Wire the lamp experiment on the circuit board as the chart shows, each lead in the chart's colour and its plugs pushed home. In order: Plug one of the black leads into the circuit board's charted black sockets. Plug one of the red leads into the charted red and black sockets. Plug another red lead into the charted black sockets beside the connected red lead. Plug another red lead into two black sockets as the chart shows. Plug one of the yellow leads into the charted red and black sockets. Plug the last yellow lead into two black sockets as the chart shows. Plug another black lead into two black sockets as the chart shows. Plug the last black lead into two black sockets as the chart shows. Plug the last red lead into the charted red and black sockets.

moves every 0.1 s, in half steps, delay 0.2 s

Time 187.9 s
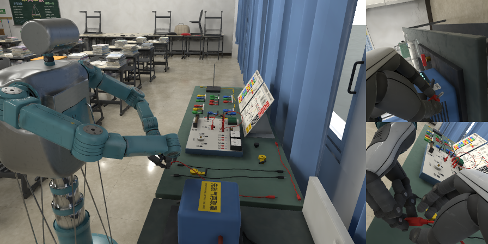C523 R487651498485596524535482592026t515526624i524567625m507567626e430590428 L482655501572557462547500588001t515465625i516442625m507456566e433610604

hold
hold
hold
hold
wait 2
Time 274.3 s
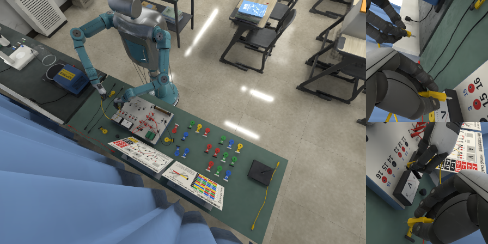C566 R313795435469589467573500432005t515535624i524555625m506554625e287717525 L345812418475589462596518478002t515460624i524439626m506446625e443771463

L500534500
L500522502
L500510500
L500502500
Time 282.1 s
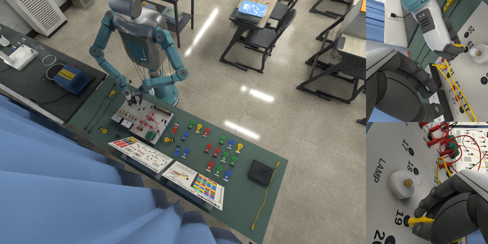C566 R358825439472593477560498420004t515536624i524555625m506554625e309748514 L389795422490589456597500477018t515469625i524437625m506436625e481761464

R498514502
R495516503t503519493
R495518503
R495522503
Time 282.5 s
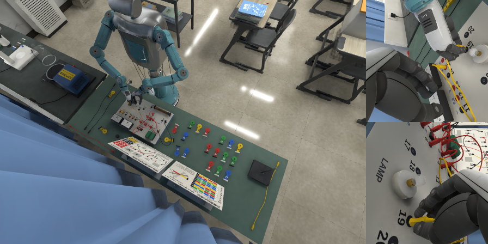C566 R358826439473593476560497420003t514536623i523555625m505553625e309749514 L389795422490589456597500477018t515469625i524437625m506436625e481761464

R495524503
R494524503
R495522505
hold
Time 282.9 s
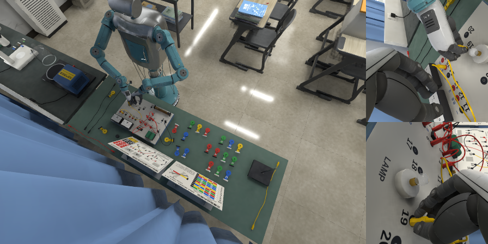C566 R358827439473593476560497420003t514536623i523555625m505553625e310750514 L389795422490589456597500477018t515469625i524437625m506436625e481761464

hold
R498512502502500500500e502498498
R500506500t503513495i499494497m501495497
R500502500500500500500t502502499i500502499m501503499
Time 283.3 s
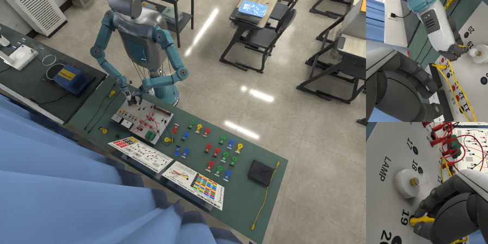C566 R358827439473593476560497420003t514537623i523555625m505554625e310751515 L389795423490589456597500477018t515469625i524437625m506436625e481761464

R500500500t501495501i500508500m501509501
Rt500494501i500508500m501509500
R502496500t500493502i500507501m501508501
R502490500t500496501i500503501
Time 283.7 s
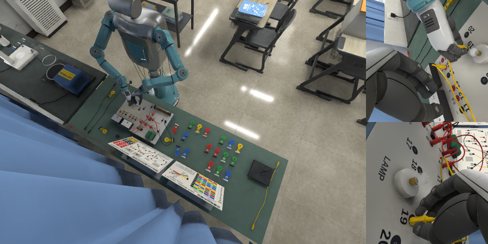C566 R358827439473593476560497420010t515534623i524560625m506559625e309750514 L389795422490589456597500477018t515469625i524437625m506436625e481761464

R504482503t500499500m500501500
R509466507i500499500
R514446514
R522428519m500499500e485454494
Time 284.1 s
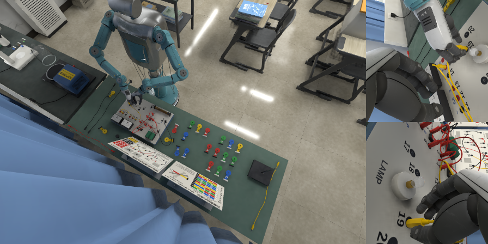C566 R359824440473593476560497420020t515530624i524564626m507565625e309749514 L389795422490589456597500477018t515469625i524437625m506436625e481761464

R525422522e487450492
R520438517e493462493
R513460512
R507480505
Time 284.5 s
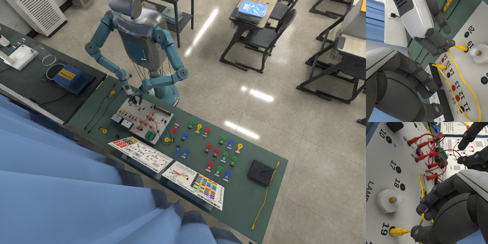C566 R364809444473593476560496420018t515530624i524564626m507564625e306740513 L389795422490589456597500477018t515469625i524437625m506436625e481761465

hold
R502500500
hold
hold
